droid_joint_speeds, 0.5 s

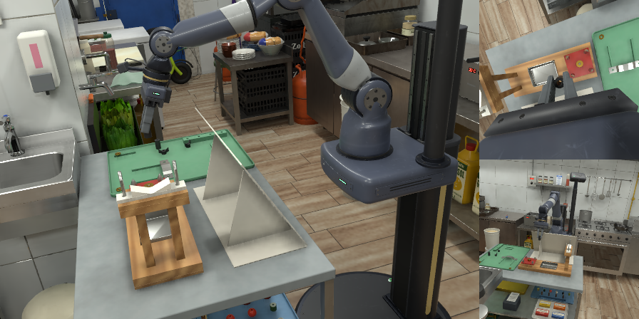R joints 6 40 61 2 58 -7, 674 -61 1138, 37 -1 -93, -1 -100 0, 18. Torso joints 585. Base. Camera 720 1082 1556, -22 -87 -43, -95 29 -8

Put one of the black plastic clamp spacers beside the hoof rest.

[-0.40, 0.20, -0.53, -0.06, 0.32, 0.17, 0.88, 0.000, 0.000, 0.000, 0.000]
